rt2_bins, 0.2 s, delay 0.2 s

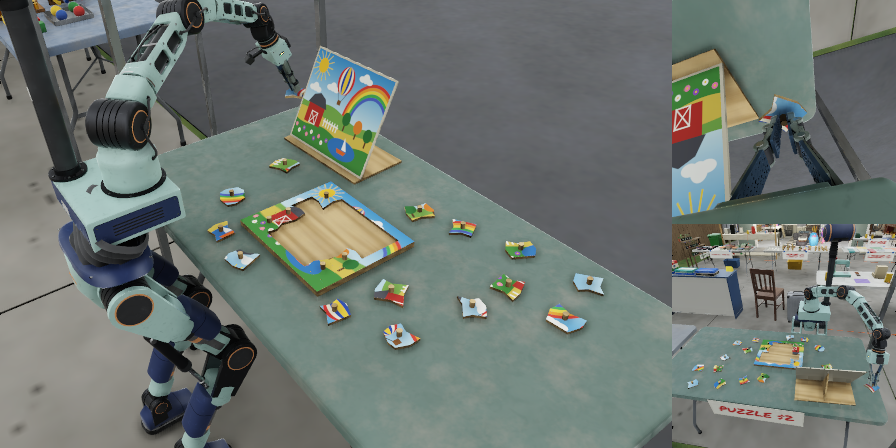R 709 370 128, 41 0 -91, 1 100 1, 12. Base. Camera -321 -1324 1019, 46 66 -59, 81 -59 -3

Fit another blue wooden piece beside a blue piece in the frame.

0 102 124 133 128 128 128 254 128 128 128
